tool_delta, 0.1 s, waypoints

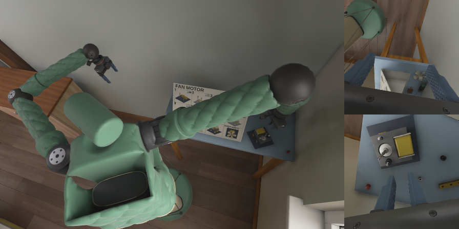R 445 1134 492, 0 100 0, -24 0 97, 22. L -542 913 825, 19 98 -7, 36 0 93, 90. Base. Camera 1296, -13 87 48, 99 15 0

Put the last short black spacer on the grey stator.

R493524515500501500509 L500501500500500499500 B500500500
